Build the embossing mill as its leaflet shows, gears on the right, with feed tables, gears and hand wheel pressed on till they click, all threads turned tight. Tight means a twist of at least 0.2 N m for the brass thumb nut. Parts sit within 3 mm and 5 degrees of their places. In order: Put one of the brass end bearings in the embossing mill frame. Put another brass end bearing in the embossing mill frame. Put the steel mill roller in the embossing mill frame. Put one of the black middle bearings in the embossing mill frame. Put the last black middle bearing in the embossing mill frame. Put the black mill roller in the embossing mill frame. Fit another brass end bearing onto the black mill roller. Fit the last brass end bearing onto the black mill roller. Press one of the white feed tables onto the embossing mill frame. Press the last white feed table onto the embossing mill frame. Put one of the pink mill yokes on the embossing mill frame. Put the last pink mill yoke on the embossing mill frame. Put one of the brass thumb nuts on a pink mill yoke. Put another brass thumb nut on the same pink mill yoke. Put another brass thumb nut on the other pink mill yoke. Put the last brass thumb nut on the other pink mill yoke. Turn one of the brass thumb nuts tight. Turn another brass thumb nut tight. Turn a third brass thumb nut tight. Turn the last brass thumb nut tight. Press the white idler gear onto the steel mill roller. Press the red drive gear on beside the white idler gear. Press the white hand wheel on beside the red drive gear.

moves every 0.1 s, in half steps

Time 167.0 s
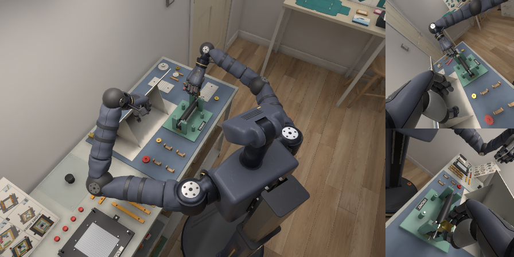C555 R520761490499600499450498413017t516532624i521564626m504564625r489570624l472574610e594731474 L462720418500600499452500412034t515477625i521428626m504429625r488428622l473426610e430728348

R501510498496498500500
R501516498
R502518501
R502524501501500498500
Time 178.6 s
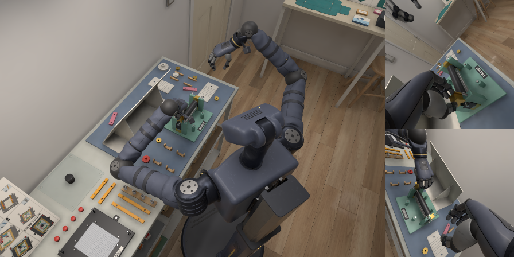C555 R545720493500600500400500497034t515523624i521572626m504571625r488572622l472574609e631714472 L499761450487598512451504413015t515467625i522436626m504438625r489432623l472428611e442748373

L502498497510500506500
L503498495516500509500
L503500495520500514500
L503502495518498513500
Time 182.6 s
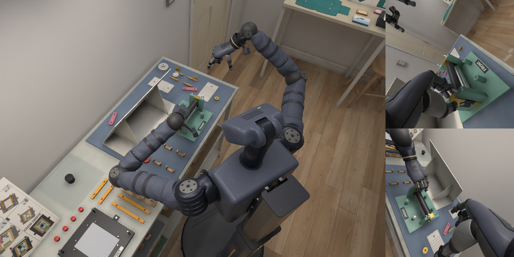C555 R545722494500600501400500499063t515493624i515598625m506543575r490540566l479539560e631714472 L499768449475592529451513414016t515467625i522434627m504438626r488407622l475419610e441754367

R494560531500516500500t500504500i500497500r499500500 Lt500502500i500498500m500497500r500499500l500497500
R491580541500520500500t500503500i500499500 Lt500503500i500497500m500496500r500497500l500497500
R490592545500524500500t500504501i500497500r500501500 Lt500504500i500496500m500495500r500495500l500496500
R491594548500526500500t500502500i500501500m500500501 Lt500508500i499493499m500493500r500493500l500495499
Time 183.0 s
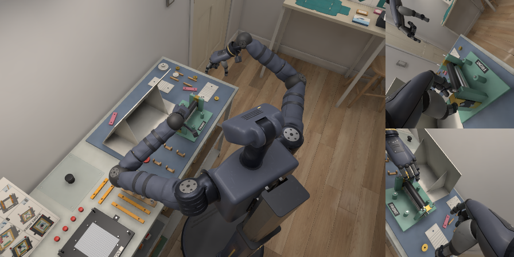C555 R543736501501600500401501513058t515496625i515595626m506543574r490540566l479539560e633721472 L499768449475593529451513414023t515470625i522431627m504434626r488404622l474415610e441754367

R491596548500526500500t500504500i500497500m501500500r500500499 Li499496499m500495500r500496500l499497500
R489596547502526501500t500508501i500493501m500500497r500500498l500501498 L500498500t500505500r500501500l498498500
R489596547502526501500t500511501i500488501r500500497l501500497 L500484500i500501499r500505500l498501500
R491598548500526500500t500497499i500504499m500500501r500500501l500500501e496530500 L498468496498500499500r500506500l499503500
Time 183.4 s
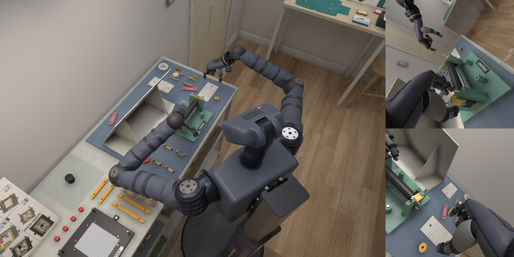C555 R541760513501600500406501534044t515506626i515586627m506543571r490540564l479539557e633729472 L499766449475593529451513414033t515477625i521428626m504429626r488404622l473413610e441753367

R491596548500526500500l500500502e490526501 L483462481491500492500r500506500l500504500
R489596547502524501500e485528503 L466464467483500486500r500506500l500505500
R489594540502522501500t500497500 L452472455477500480500r500506500l500506500
R490588534502518501500 L449482448476500477500r500507500l500506500
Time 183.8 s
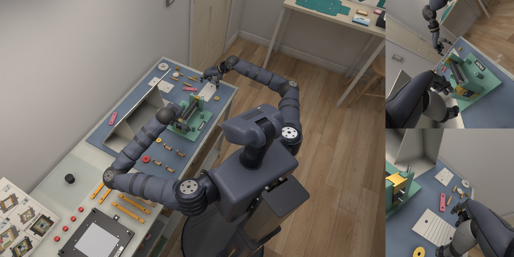C555 R539780522500600499413501549057t515498624i515596625m506543574r490540566l479539560e630735472 L491759441486598516452507413034t515477625i521428625m504429626r488412622l473420610e437748362

R495568520502512501500 L452486450476502477500r500507500l500506500
R500546509 L458490456477502480500r500507500l500505500
R500522500 L469492466481500485500r500506500
L478494478487500490500r500506500
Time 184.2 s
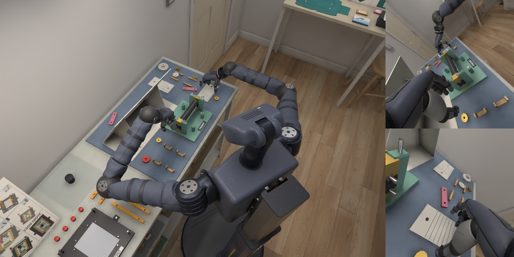C555 R539789524500600500415500552057t515498625i515596625m506543574r490540566l479539560e628740472 L484757432499600502452501412034t515477625i521428625m504429626r488420622l473425609e433746352

R500500500 L488498489493500496500r500506500l500501500
Lr500507500
hold
hold
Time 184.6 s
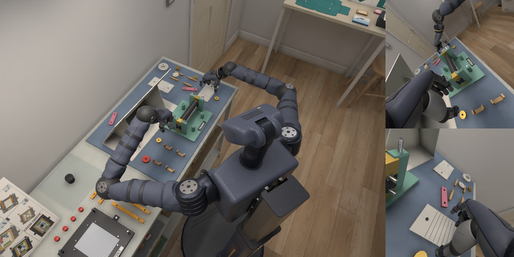C555 R539789524500600500415500552057t515498625i515596625m506543574r490540566l479539560e628740472 L483757431500600500452500412034t515477625i521428625m504429626r488427622l473426609e433745351

R501510498
R501520498500498500500
R500526500
R498524499
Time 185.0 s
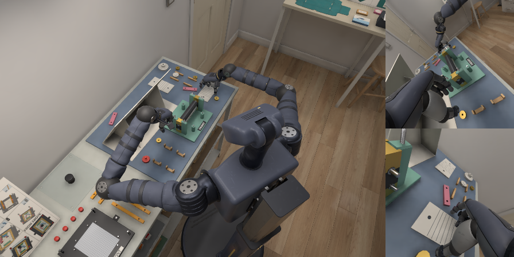C555 R539793524500600500414500552057t515498625i515596625m506543574r490540566l479539560e628741472 L483757431500600500452500412034t515477625i521428625m504429626r488428622l473426609e433745351

R500514500
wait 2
R500500500
Rt500503500i500495500
Rt500504500i500494500
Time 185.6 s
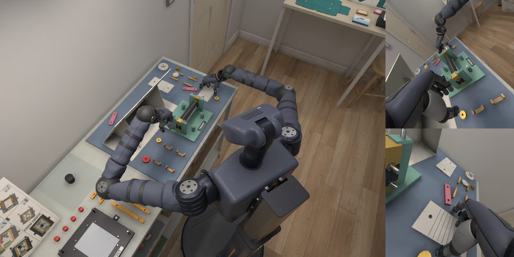C555 R539794524500600500414500552054t515499625i515593625m506543574r490540566l479539560e628742472 L483757431500600500452500412034t515477625i521428625m504429626r488428622l473426609e433745351

Rt500504500i500494500
Rt500504500i500494500
Rt500504500i500493501
Rt500505501i501493501
Rt500519500i501480499m500500498r500500498l500500498
Rt502533497i503467495m500500497r500500497
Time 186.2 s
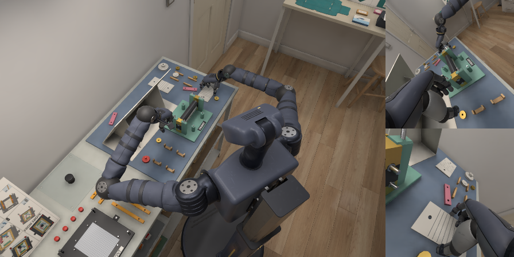C555 R539794524500600500414500552048t515503625i515588625m506543574r490540566l479539559e628742472 L483757431500600500452500412034t515477625i521428625m504429626r488428622l473426609e433745351

Rt502538495i503463493m500500497r500500497l501500497
Rt502535495i503467494m500500497r500500497
Ri503472494m500500497r500500497l501501498
Rt502531494i503471493m500500497r500500497l500500498
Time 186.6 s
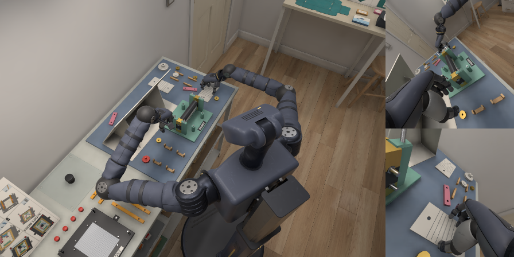C555 R538793524500600500414500552037t515510625i516579625m506544570r490540562l479540556e628742472 L483757431500600500452500412034t515477625i521428625m504429626r488428622l473426609e433745351

Rt502532494i503470493m500500497r500500497l500500498
Rt502533493i503469492m500500497l500500498
Rt502534493i503468492m500500497r500501497l500501498
R500506500
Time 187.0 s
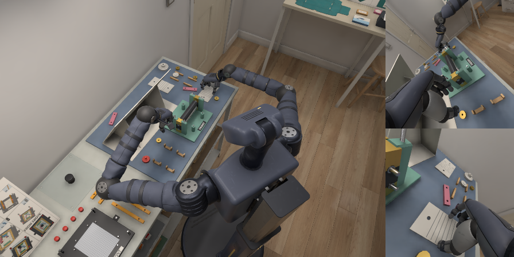C555 R539793524500600500414499552037t516510625i516580625m506544566r490540559l479540554e628742472 L483757431500600500452500412034t515477625i521428625m504429626r488428622l473426609e433745351

R500492500m500501498l500501498
R500470500
R498436499m500501498r499501499
R497410498498498499500e496462507
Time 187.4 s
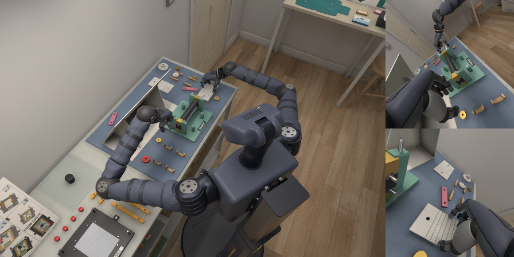C555 R539787524500600500414500552037t516510625i516580626m506545564r490541557l478541552e628739472 L483757432500600500452500412034t515477625i521428625m504429626r488428622l473426609e433745351

R491398492e491456508
R482398483496500500500r500502499l500501499e486454508
R468408468496500500500
R453418457496500500500 L500500500
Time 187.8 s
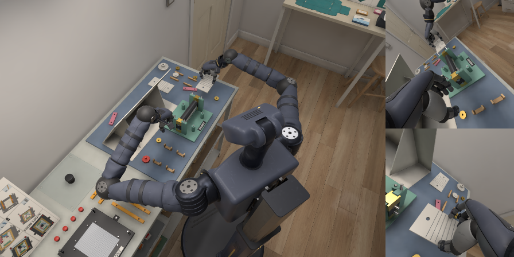C555 R535766521500600498414501551037t516510625i516580626m506545563r490543556l478542551e626730474 L483757432500600500452500412034t515477625i521428625m504429626r488428622l473426609e433745351

R443430447496498500500
R438438439496498500500
R434450435496500500500
R428462432496500500500
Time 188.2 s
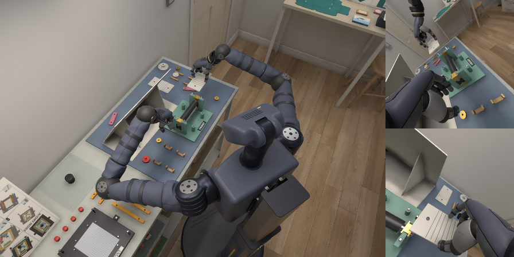C555 R522753508500600495414503551037t516510625i516580626m506545563r490543556l478542551e616725475 L483757432500600500452500412034t515477625i521428625m504429626r488428622l473426609e433745351

R426480428496498500500e448482503
R426496428496498500500
R428514429496500500500
R430528433496500500500
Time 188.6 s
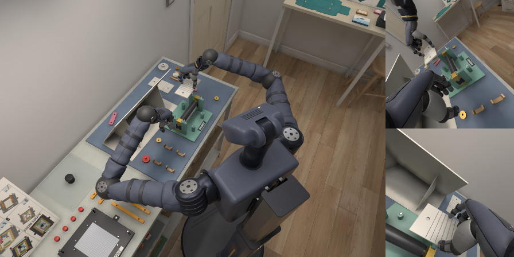C555 R506751493501600491413505550037t516510625i516580626m506545563r490543556l478542551e604723476 L483757431500600500452500412034t515477625i521428625m504429626r488428622l473426609e433745351

R441532441
R453534453497498501500
R465538464e473512499
R474544474497500501500
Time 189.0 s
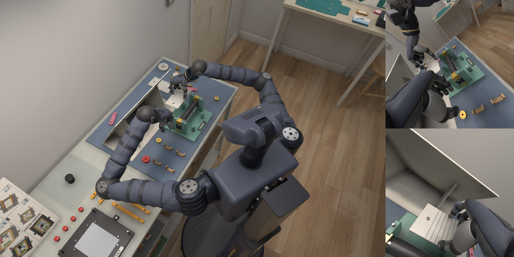C555 R495759482501599489413506549037t516510625i516580626m506545563r490543556l478542551e595725475 L483757431500600500452500412034t515477625i521428625m504429626r488428622l473426609e433745351

R486548485
R495554493497500501500
R505554496
R510548494
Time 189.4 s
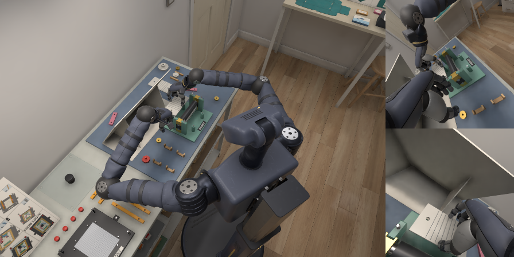C555 R493770480501599488413507549037t516510625i516580626m506545563r490543556l478542551e595731475 L483757432500600500452500412034t515477625i521428625m504429626r488428622l473426609e433745351

R512538495
R510528494
R505514496
R501504498
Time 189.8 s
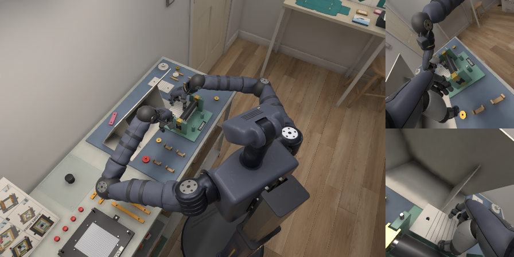C555 R495776479501599488413507549037t516510625i516580626m506545563r490543556l478542551e597735475 L483757432500600500452500412034t515477625i521428625m504429626r488428622l473426609e433745351

hold
hold
R500494500502500501500
R502490501
hold
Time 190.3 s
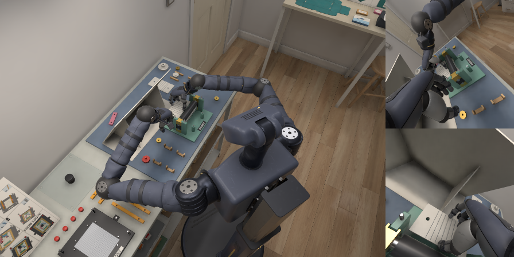C555 R495776479500599488413506549037t516510625i516580626m506545563r490543556l478542551e597734475 L483757432500600500452500412034t515477625i521428625m504429626r488428622l473426609e433745351

R500496500
hold
hold
R504508498501500503500
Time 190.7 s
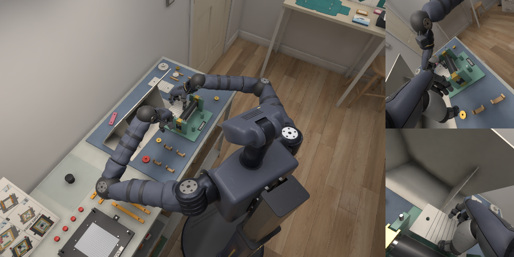C555 R495775479500599488413506549037t516510625i516580626m506545563r490543556l478542551e597734475 L483757432500600500452500412034t515477625i521428625m504429626r488428622l473426609e433745351

R506514497
hold
hold
hold
R500502500
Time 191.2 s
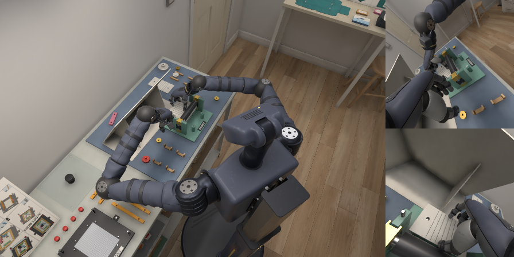C555 R496777479499599489413505549037t516510625i516580626m506545563r490543556l478542551e598735475 L483757432500600500452500412034t515477625i521428625m504429626r488428622l473426609e433745351

R500506500
R500506500
R500506500
R501506498501502503500e506496501
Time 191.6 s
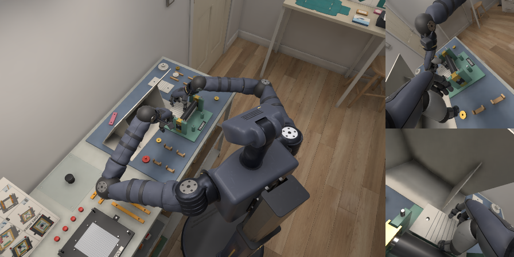C555 R496778479499599489413504549037t516510625i516580626m506545563r490543556l478542551e598736475 L483757432500600500452500412034t515477625i521428625m504429626r488428622l473426609e433745351

R501506498502502504500e511496501
R501506498501500503500e504502500
hold
hold
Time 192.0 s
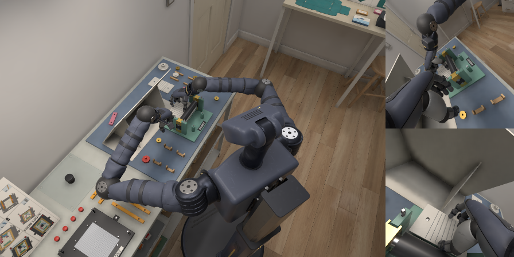C555 R496778479497599490413502550038t515510625i516580626m506545563r490543556l478542551e599735475 L483757431500600500452500412034t515477625i521428625m504429626r488428622l473426609e433745351

Rt502531494i502470493
R501510498t501525496i501475495
R501516498t501522497i501479496
R501522498t501519498i501482497
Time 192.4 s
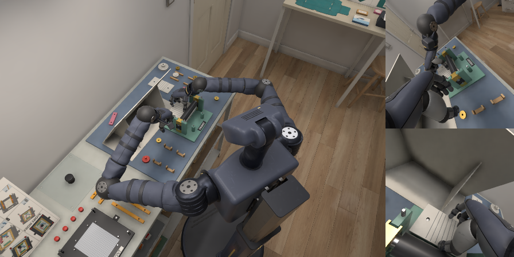C555 R496779478496599490413502550038t515509625i516580626m506545563r490543556l478542551e599736475 L483757431500600500452500412034t515477625i521428625m504429626r488428622l473426609e433745351

R502526497t501517498i501484497
R502532497t501516498i501486498
R505536496t501515498i501487498
R505540496t501515499i501489499
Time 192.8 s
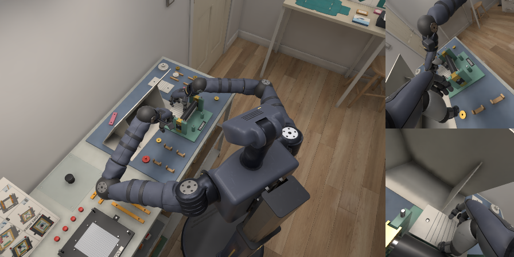C555 R495779479496599490413501550039t514508625i515578625m506545563r490543556l478542551e599736475 L483757431500600500452500412034t515477625i521428625m504429626r488428622l473426609e433745351

R506542494
R506546494t501515499i501490499
R506546494
Rt502515499i501491500
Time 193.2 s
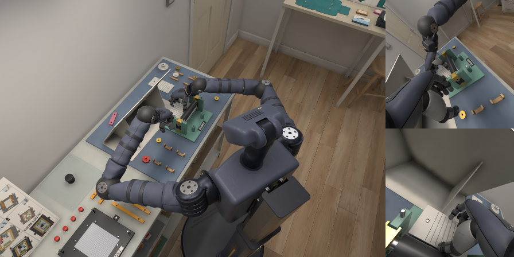C555 R495779479496599490413501550039t514507625i515577625m506545563r490543556l478542551e599737475 L483757431500600500452500412034t515477625i521428625m504429626r488428622l473426609e433745351

R506548494
hold
hold
R500508500t502514499i501493500m500500501r500499501l500499501
R501506498t502509499i501499500m500499505r500498503l501498503
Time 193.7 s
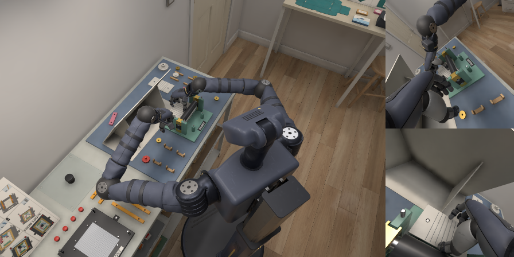C555 R495779479497599490413503550039t514507625i515578625m506545563r490543556l478541551e598736475 L483757431500600500452500412034t515477625i521428625m504429626r488428622l473426609e433745351

R497478498t501503499i500505500m500499509r500499505l501498506
R496442500t501503499i500508500m500501508r500499505l501498507
R493412501t500498500m500500506
R497410501m500500504r500500502l500500503
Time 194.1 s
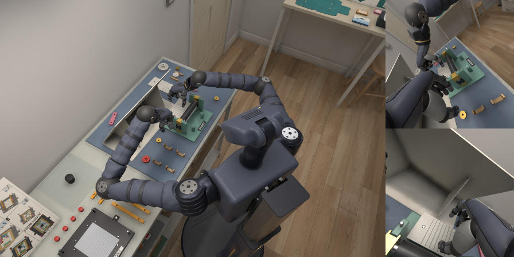C555 R494766479497599490413502550040t515509624i515584625m506544573r490541562l479539558e597732475 L483757431500600500452500412034t515477625i521428625m504429626r488428622l473426609e433745351

R500430500m500499502r500500502e495458502
R500456500r500500502
R500478500r500500502
hold
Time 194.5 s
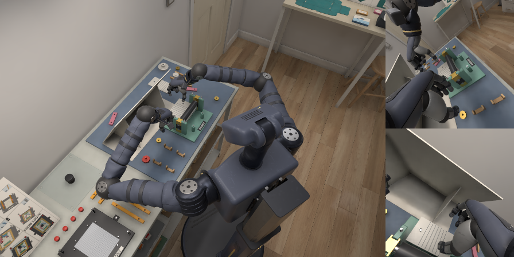C555 R494758479497599490413502550041t515509624i515585625m506544574r490541564l478539559e596726475 L483757431500600500452500412034t515477625i521428625m504429626r488428622l473426609e433745351

Rr500499501
Rr500499501
hold
hold
Rr500500501
R500502500
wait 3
R501498498 L500498500
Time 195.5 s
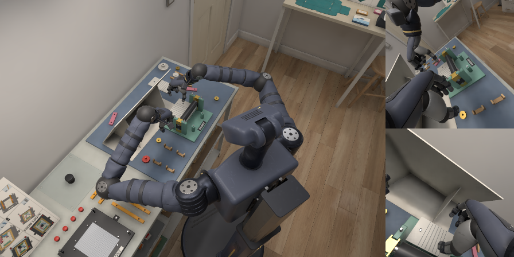C555 R494758479497599490413502550041t515509624i515585625m506544574r490540566l478539559e596726475 L483757432500600500452500412034t515477625i521428625m504429626r488428622l473426609e433746351

R501488498e500490500 L500488500e501488498
R502476501e500476500 L500476500e501474498
R500464500e500462500 L501466498e499462497
R501456498e500458500 L501456498e499458502
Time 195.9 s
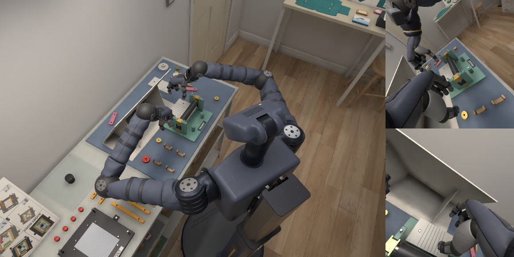C555 R494753479497599490413502550041t515509624i515585625m506544574r490540566l478539559e596721475 L483753431500600500452500412034t515477625i521428625m504429626r488428622l473426609e433741351

R500444500e498452499 L500444500e499452506
R500454500e498458499 L500452500e500458504
R500464500e500464500 L502464501e500464500
R500464500e500464500 L502464501e501464498
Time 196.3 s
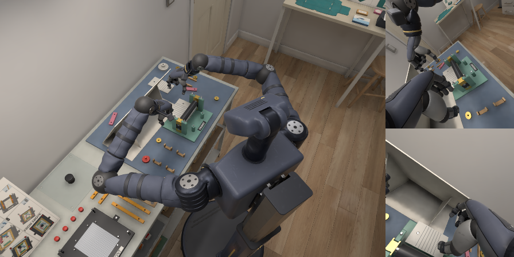C555 R494744479497599490413502550041t515509624i515585625m506544574r490540566l478539559e596712475 L483742431500600500452500412034t515477625i521428625m504429626r488428622l473426609e433732352

R500456500e500458500 L500456500e500458500
R501458498e500458500 L500458500e500458500
R501458498e500458500 L500460500e500460500
R500462500e500460500 L500462500e501460498
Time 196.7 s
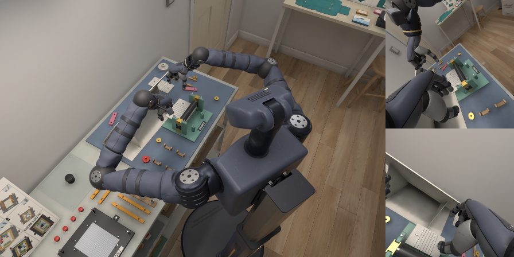C555 R494734479497599490413502550041t515509624i515585625m506544574r490540566l478539559e596703475 L483734432500600500452500412034t515477625i521428625m504429626r488428622l473426609e433723352

R499458502e500458500 L500458500e501458498
R500456500e500456500 L500456500e500454500
R501454498e500456500 L501454498e500456500
R501456498e500456500 L501456498e500456500
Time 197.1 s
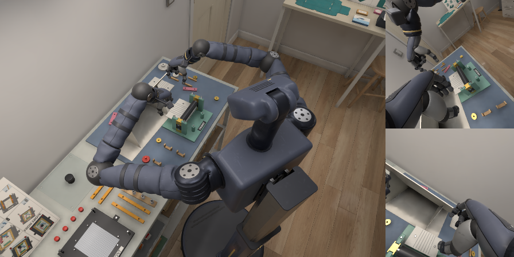C555 R494726479497599490413502550041t515509624i515585625m506544574r490540566l478539559e596694475 L483726432500600500452500412034t515477625i521428625m504429626r488428622l473426609e433713352

R500458500e500456500 L500458500e500458500
R502460501e500458500 L500460500e500460500
R502466501e500464500 L500466500e499462497
R500476500e500470500 L500476500e500468496
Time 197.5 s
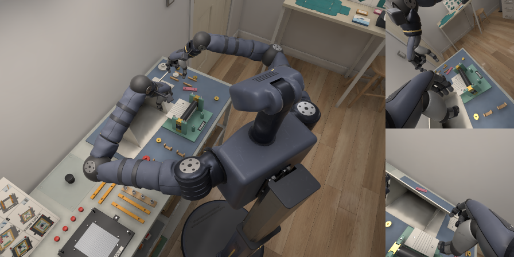C555 R494717479497599490413502550041t515509624i515585625m506544574r490540566l478539559e596685475 L483716432500600500452500412034t515477625i521428625m504429626r488428622l473426609e433705352

R500488500 L500488500
hold
hold
hold
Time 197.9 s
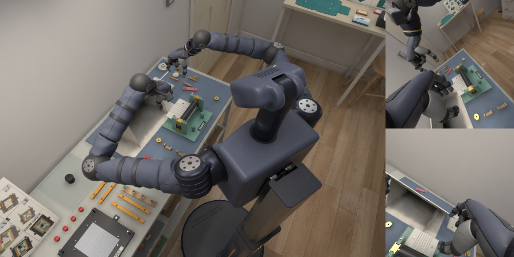C555 R494715479497599490413502550041t515509624i515585625m506544574r490540566l478539559e596683475 L483715432500600500452500412034t515477625i521428625m504429626r488428622l473426609e433703351

hold
hold
B500500502
B500500507
B500500513
